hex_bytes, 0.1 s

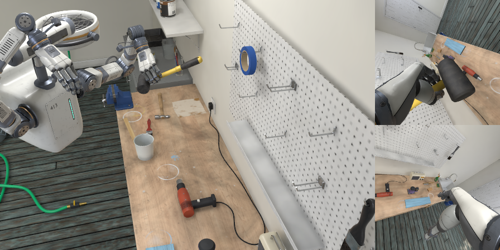R -421 637 1092, 0 100 0, 85 0 -53, 96, tips 15 -12 123, 21 106 124, 4 106 125, -13 107 122, -28 104 102. L -174 855 1485, 43 90 7, 0 -8 100, 14, tips 15 -29 124, 22 -57 125, 4 -57 125, -12 -60 121, -27 -56 109. Camera 1481, -2 60 80, 100 3 0

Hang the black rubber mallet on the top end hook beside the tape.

8008008008008008000008008008008008008008008008008008008008008008007678467057E17CA78CFFF800800800800800800800800800800800800800800800
